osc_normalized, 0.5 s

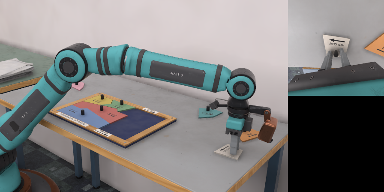R 292 -932 21, 0 0 -100, 100 7 0, 25. Camera -720 -1169 586, 81 46 -36, 50 -87 0

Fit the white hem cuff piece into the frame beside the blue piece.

[0.002, 0.005, 0.081, 0.000, 0.000, 0.000, 1.00]
